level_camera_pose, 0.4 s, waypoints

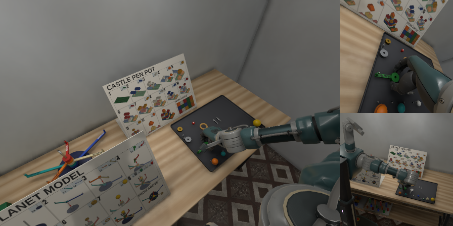R 172 682 377, 1 100 -1, -32 1 95, 28, tips 15 25 124, 23 69 125, 7 68 125, -10 40 66, -21 39 60. Base. Head -24 50. Camera 702, 0 77 64, 100 0 0
R543670344501600499468501595028t500500500i500500500m500500500r500500500l500500500 B500500500 E500500

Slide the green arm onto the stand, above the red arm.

R543670344501600499468501595025i500494500m500498500
